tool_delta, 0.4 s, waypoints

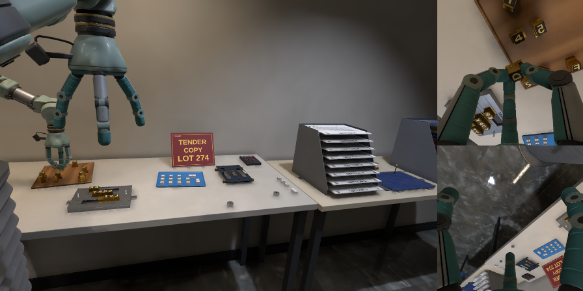R -203 108 443, 0 100 0, -43 0 90, 142, tips 0 -82 147, 71 41 147, -71 41 147. L -645 427 989, 0 100 0, -43 0 90, 10, tips 0 24 148, 6 -4 145, -6 -5 145. Base. Camera 519, 2 29 96, 100 -6 0

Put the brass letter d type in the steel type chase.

R500500500500500500500 L475473500500500498490t500472486i490517489m509518489 B500500500
